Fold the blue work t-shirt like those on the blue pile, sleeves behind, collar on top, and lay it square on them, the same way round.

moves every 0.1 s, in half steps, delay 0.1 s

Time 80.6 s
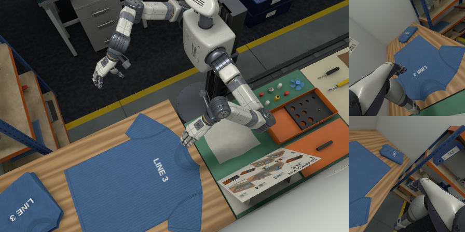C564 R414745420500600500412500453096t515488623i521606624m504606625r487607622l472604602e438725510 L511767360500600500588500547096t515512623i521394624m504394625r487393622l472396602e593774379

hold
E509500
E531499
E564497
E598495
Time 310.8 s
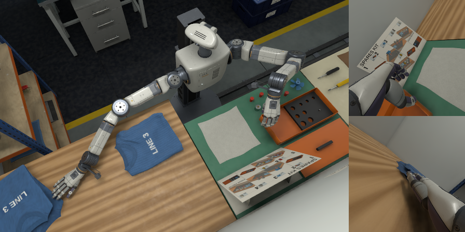C564 R343855311466588466438452438030t556604574i527644597m504653602r482645598l460622585e412810415 L604800394500600499512501599060t515491624i521416626m504416625r488416622l473413610e655788476

R498510501
R500510500
R500510500
R500510500
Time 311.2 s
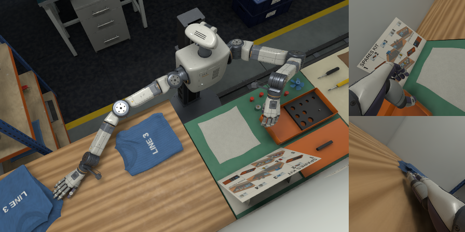C564 R343857311466588466438452438030t556604574i527644597m504653602r482645598l460622585e412810414 L604800394500600499512501599060t515491624i521416626m504416625r488416622l473413610e655788476

R500510500
R502512499
R502514499502500499500m500499502
R506512501m501498503
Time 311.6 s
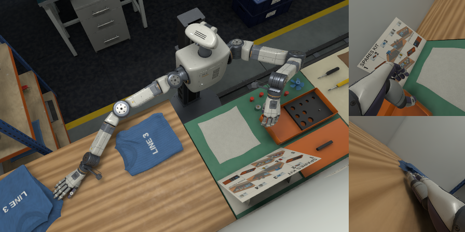C564 R343858311466587465439451438031t556604574i527644596m504655600r482646596l460622585e413811414 L604800395500600499512501599060t515491624i521416626m504416625r488416622l473413610e655788476

R510510503r500497503
R512510503m501496504r500497504
R515508504i500498502r500497504
R519506506503500498500m501495505r501497504
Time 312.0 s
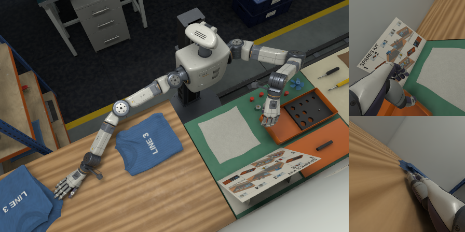C564 R344859311465587465439451438032t556604574i526645595m504656599r482646596l460622585e412810415 L604800395500600499512501599060t515491624i521416626m504416625r488416622l473413610e655788476

R523504508505500496500i501497503m501495506
R524504509i501497503r501500500
R524502509505498496500i501497504r500501498
R524502509i500499501m501494507
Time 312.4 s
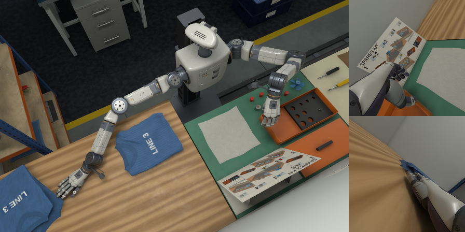C564 R347859313466588467438452438031t556604574i527643597m504656599r483644599l460622585e410807418 L604800395500600499512501599060t515491624i521416626m504416625r488416622l473413610e655788476

R524500509505500496500i500501499
R522500509
R522496509502500496500m500502498
R522496509502498496500m499503497
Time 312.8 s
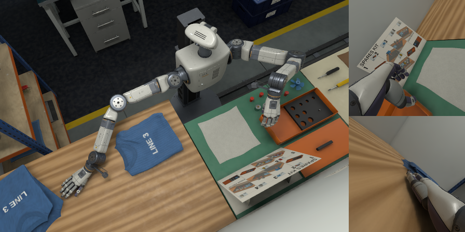C564 R352859314468589469437455437028t556604574i527643597m505650606r483645597l460622585e409805421 L604800394500600499512501599060t515491624i521416626m504416625r488416622l473413610e655788476

R522496509m499503497
R519498508503500498500
R519498508503500498500
hold
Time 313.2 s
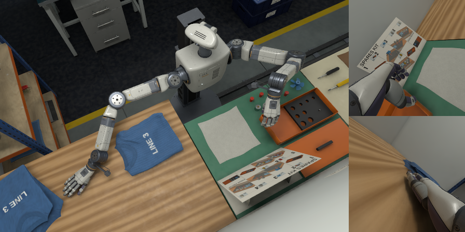C564 R356858316470590470437457436030t556604574i527643597m504654602r483645597l460622585e407802424 L604800394500600499512501599060t515491624i521416626m504416625r488416622l473413610e655788476

R504500502
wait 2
R500500500
R500498500
R496488498502500499500
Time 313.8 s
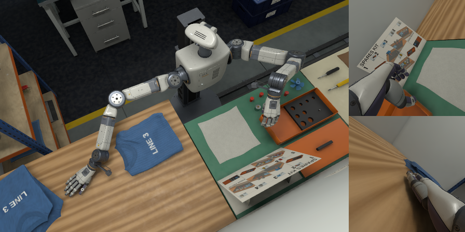C564 R358858317470591470436458435030t556604574i527643597m504654602r483645597l460622585e407802425 L604800394500600499512501599060t515491624i521416626m504416625r488416622l473413610e655788476

R492476496503500498500
R488468494504500495500
R487470492504500495500
R478480491
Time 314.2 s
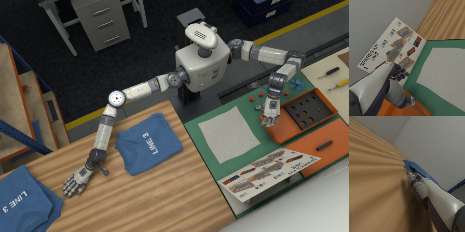C564 R356854316472592472435461434030t556604574i527643597m504654602r483645597l460622585e407802424 L604800394500600499512501599060t515491624i521416626m504416625r488416622l473413610e655788476

R470490487502500499500
R466498485503500498500
R465498483
R465498483502500499500
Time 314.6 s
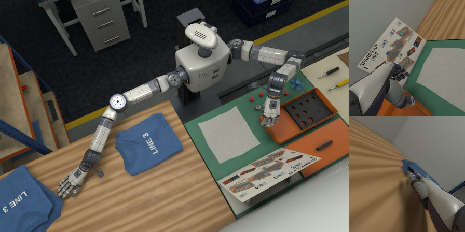C564 R350852314474593474435464434030t556604574i527643597m504654602r483645597l460622585e409805420 L604800394500600499512501599060t515491624i521416626m504416625r488416622l473413610e655788476

R468498487502500499500
R478504491
R490510497
R497512500
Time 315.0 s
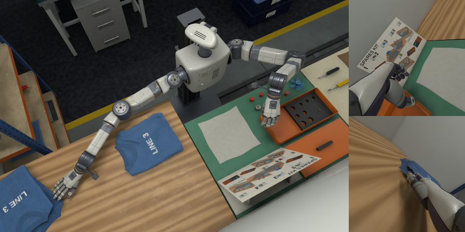C564 R345852311476594475434465433030t556604574i527643597m504654602r483645597l460622585e414810412 L604800394500600499512501599060t515491624i521416626m504416625r488416622l473413610e655788476

R500512500
R502512499
R502512499
R500512500m500501499
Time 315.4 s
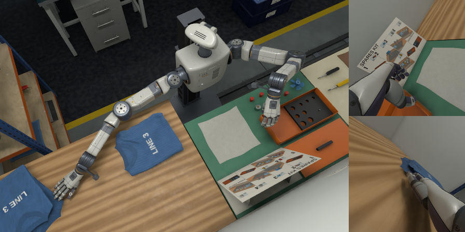C564 R345854311475594475434465433030t556604574i527643597m504654601r483645597l460622585e414811411 L604800394500600499512501599060t515491624i521416626m504416625r488416622l473413610e655788476

R500512500r500499501
R500514500m501500500
R500516500m501499501
Ri499500501r499499502
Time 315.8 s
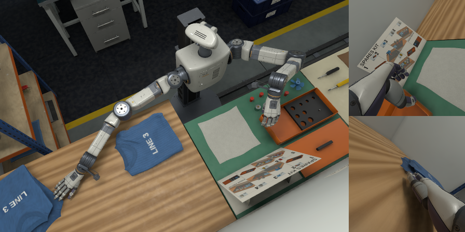C564 R345856311474593474435463434031t556604574i527644596m504656599r483646595l460622585e414811411 L605800395500600499512501599060t515491624i521416626m504416625r488416622l473413610e655788476

Ri499499501
Ri499499501m500497503
Ri499498502m500496504r499496505
Rm500494506
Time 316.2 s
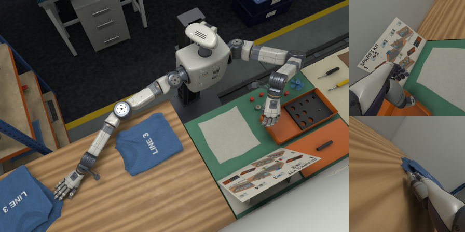C564 R345856311473593473435462434032t556604574i527645595m504656598r483647595l460622585e414812411 L605800395500600499512501599060t515491624i521416626m504416625r488416622l473413610e655788476

R501512502m501495505
R501516502m501494507r499496505
R501520502
R503522500i499498503r499495506
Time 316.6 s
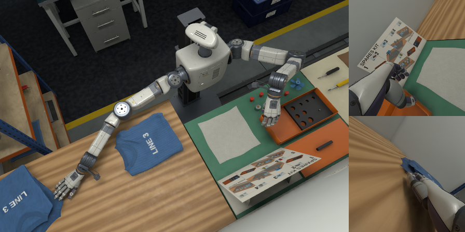C564 R345856311473592473435462434031t556604574i527644596m504656598r483647595l460622585e414812411 L605800395500600499512501599060t515491624i521416626m504416625r488416622l473413610e655788476

R503524500m500493509
R503526500m500492509r499494506
R503528500i500498502m500493508
R506526501m500491510
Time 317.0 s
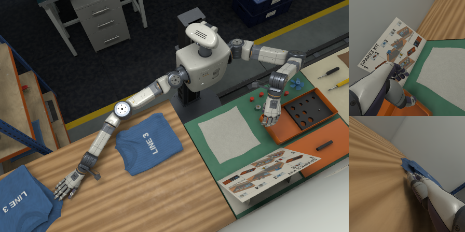C564 R345857311472592472436460434032t556604574i527645595m504656598r482647594l460622585e414812411 L605800395500600499512501599060t515491624i521416626m504416625r488416622l473413610e655788476

R508524504m500491510r499493507
R511524504508502491500i499496505r499493507
R511522504i499495506r499494507
R512522503r499493508
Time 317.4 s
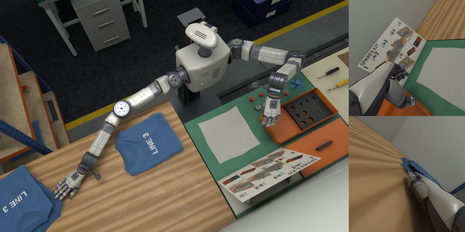C564 R345857312472592472436460434033t556604574i527647593m504658596r482648592l460622585e413811412 L605800395500600499512501599060t515491624i521416626m504416625r488416622l473413610e655788476

R512522503m501489513r499492509
R512522503i500493507m501488513
R514522502i500493508m501487515r500492510
R514522502i500491509m501486516
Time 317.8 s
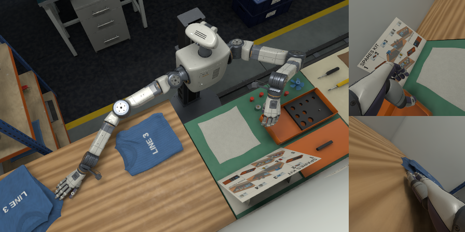C564 R346857312472592473435461434033t556604574i526646593m504658596r481646595l460622585e413810413 L605800395500600499512501599060t515491624i521416626m504416625r488416622l473413610e655788476

R514522502i500492508m501485516r502491510
Ri500492509m501483518
Ri500492508m501481518
Ri500492508m501482518r502493507
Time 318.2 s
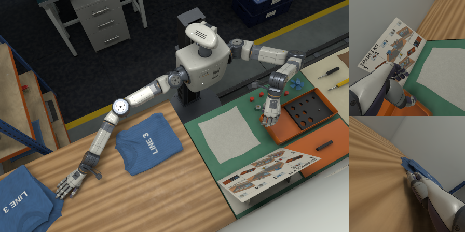C564 R347857313472592473435461435031t556604574i527644595m505656598r481643600l460622585e412809415 L605800395500600499512501599060t515491624i521416626m504416625r488416622l473413610e655788476

Ri500492509m501481518r503494506
Ri500494507m501481518r503495505
R513526500i500493508m500480519
R516526501i500492509r503496504
R517526502m500479520r503497503
R518526501i500491509m500478520
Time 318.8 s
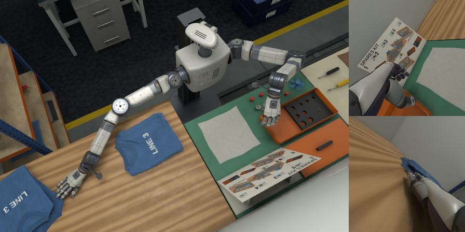C564 R347857313472592472435461435031t556604574i527644596m505656599r482641601l460622585e412809415 L605800395500600499512501599060t515491624i521416626m504416625r488416622l473413610e655788476

R518526501r502499502
R518528501m500478520r502499501
R518528501m500477520r502498502
R518528501r502499500
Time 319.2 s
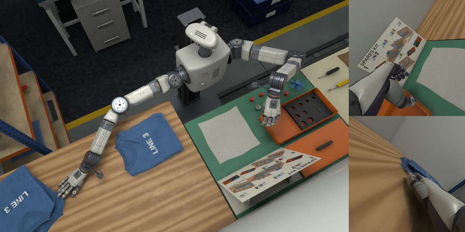C564 R349856314472592472435460435031t556604574i526643597m504655600r483641602l460622585e411807417 L605800395500600499512501599060t515491624i521416626m504416625r488416622l473413610e655788476

R518528501m500476520
R520528500r502501499
R520528500m501476520r502503497
R518528501r502504496
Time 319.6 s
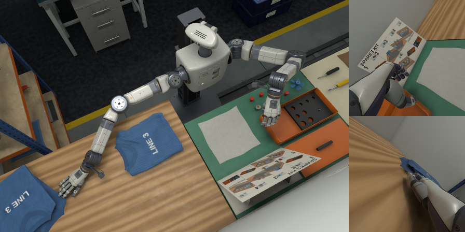C564 R350856314472592472435460435030t556604574i526643597m504655600r483641602l460622585e410806418 L605800395500600499512501599060t515491624i521416626m504416625r488416622l473413610e655788476

R518528501i502493508m501475521
R518528501r500503496
Rm502475521r499501498
Ri502493507r498500499
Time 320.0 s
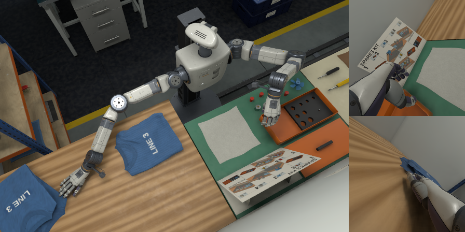C564 R351856315472592472435461435030t556604574i526643598m503654600r484645597l460622585e409805419 L605800395500600499512501599060t515491624i521416626m504416625r488416622l473413610e655788476

Ri503493507m502474521
Rm502474522r499500501
Ri503493506
R517528500i503494506m502473522
R527528503i503493506
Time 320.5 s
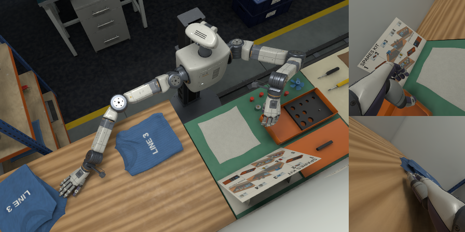C564 R351856315472592472435461435030t556604574i526643598m504654601r482645597l460622585e409805419 L605800395500600499512501599060t515491624i521416626m504416625r488416622l473413610e655788476

R534528505
R535526507510498493500i503494506
R534528505m502473522
R534526505
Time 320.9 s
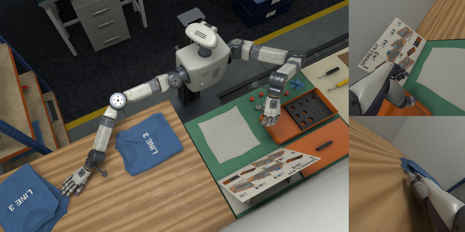C564 R354856316472592472434461436029t556604574i527642598m504654601r482645598l460622585e408803422 L605800395500600499512501599060t515491624i521416626m504416625r488416622l473413610e655788476

R534526505510496493500m502472522
R535526507511496492500
R536526505i502495505
R540526507511498492500i502496504m503473521e496500508
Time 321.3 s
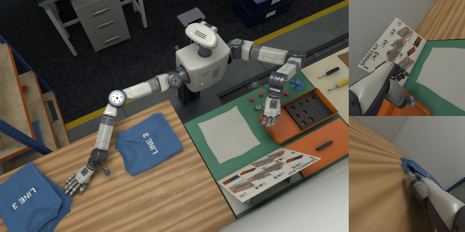C564 R359856318472592473434461435029t556604574i527642598m504653602r482645598l460622585e407800424 L605800395500600499512501599060t515491624i521416626m504416625r488416622l473413610e655788476

R543526508510498490500m503473521
R543526511510496490500
R542524509511496492500i502497504
R542524509513496490500i502497503
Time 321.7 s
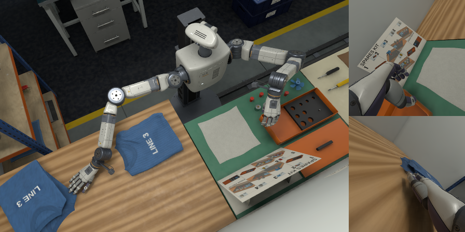C564 R364855320474593474434463435029t556604574i527642599m504653602r482645598l460622585e406798427 L605800395500600499512501599060t515491624i521416626m504416625r488416622l473413610e655788476

R542524509i502497503
R543524511512498489500
R543524511i502498502m504473521
R543522511
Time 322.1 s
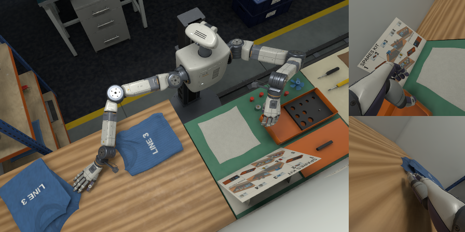C564 R370855322475594476433465434029t556604574i527642599m504654602r482645598l460622585e405796430 L605800395500600499512501599060t515491624i521416626m504416625r488416622l473413610e655788476

R542522509511496492500i501499501
R542522509512496489500
R540522510512496489500
R541522512
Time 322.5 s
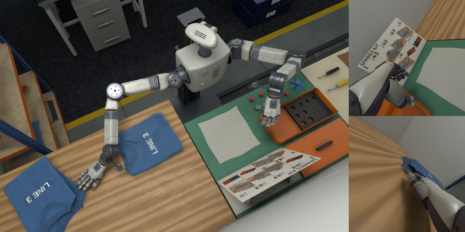C564 R377854324476594477433467434029t556604574i528642598m504653602r482645598l460622585e405795432 L604800395500600499512501599060t515491624i521416626m504416625r488416622l473413610e655788476

R541522512511498492500i501500500
R542522509512498489500i500500499
R540520510
R539520509512496489500
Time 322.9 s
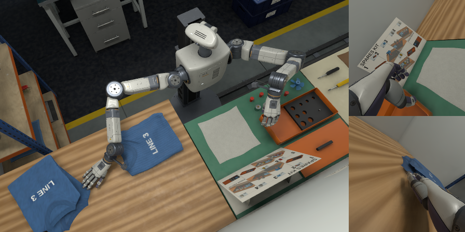C564 R383854327478595479432469433029t556604574i528642598m504654602r482645598l460622585e405793433 L604800395500600499512501599060t515491624i521416626m504416625r488416622l473413610e655788476

R537520510i499501499m505473521
R534520509513496490500i499501500
R536520511i499501500
R536518511512498489500
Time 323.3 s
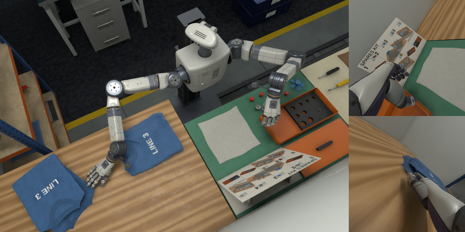C564 R389853329479596481432472432030t556604574i527643597m503654602r482645598l460622585e404792435 L604800395500600499512501599060t515491624i521416626m504416625r488416622l473413610e655788476

R537518510m506473521
R536518508512498489500
R534520509
R536520511512496489500
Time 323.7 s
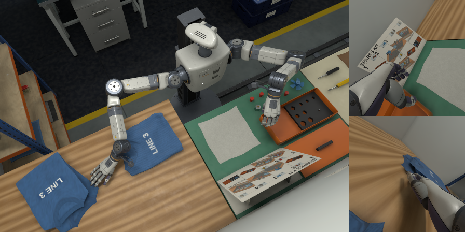C564 R394852331481597482431474432030t556604574i527643597m504653602r482645598l460622585e404792435 L604800395500600499512501599060t515491624i521416626m504416625r488416622l473413610e655788476

R536518511
R537518510512496489500
R536518511
R536518511512498489500e499508498
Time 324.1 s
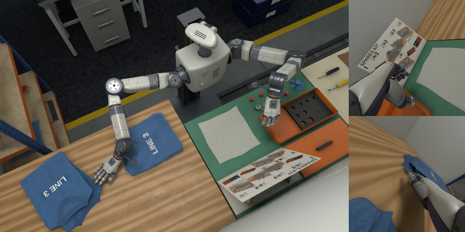C564 R399852333483597484431477431030t556604574i527643597m504654602r482645598l460622585e404791436 L604800395500600499512501599060t515491624i521416626m504416625r488416622l473413610e655788476

R529518509e499510496
R521520505
hold
hold
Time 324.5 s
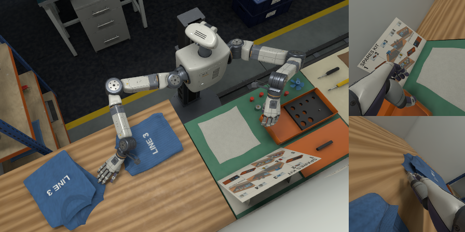C564 R403851334484598485430478432030t556604574i527643597m505654602r482645598l460622585e404792437 L604800395500600499512501599060t515491624i521416626m504416625r488416622l473413610e655788476

hold
R508518501 L500500497
R508512501e499496496 L500492497e500490500
R508502501e501484494 L500480497e500480500
R508488501e501470494 L499470498e500468500
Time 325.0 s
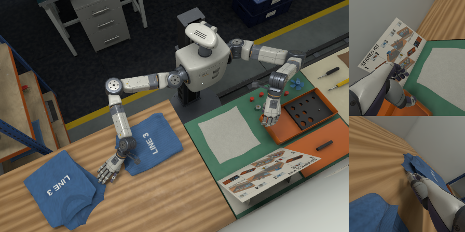C564 R403851334485598486430479431029t556604574i527643597m505652604r482645598l460622585e404791437 L605799395500600499512501599060t515491624i521416626m504416625r488416622l473413610e655788476

R507476500m503476518e502462496 L499462498e500460500
R506462501m502479515e500458497 L499452498e499454498
R503454500m501483511e500456500 L499446498e499450498
R501450502m500493504e500454500 L499448498e499450498
